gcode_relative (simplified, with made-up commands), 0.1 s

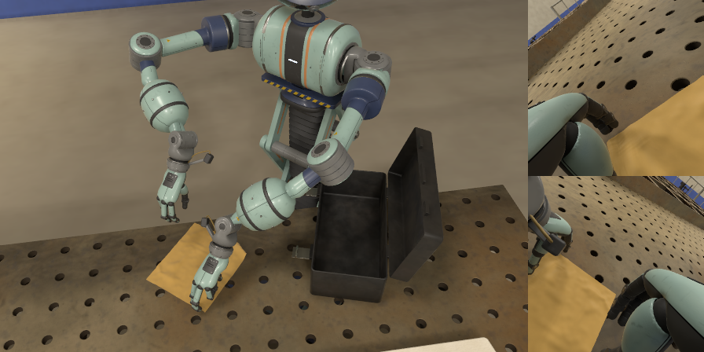R 598 -69 140, -6 0 -100, 99 14 -6, 36, tips 15 21 124, 24 72 126, 6 72 125, -10 40 66. L 703 122 25, 2 0 -100, -99 -10 -2, 93, tips 16 8 124, 24 -100 125, 6 -99 125, -10 -40 66. Camera 1162 731 1212, -54 -45 -71, -61 79 -4

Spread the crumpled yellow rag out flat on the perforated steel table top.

T1 G91 G1 X0.0 Y0.0 Z0.0 A0.0 B0.0 C0.0 S36.0
T2 G91 G1 X-5.2 Y-0.7 Z10.9 A-0.1 B0.3 C0.0 S83.9
T2 M100 (thumb) -0.3 -3.1 0.1
T2 M100 (index) 0.0 3.2 -0.1
T2 M100 (middle) 0.0 3.5 0.0
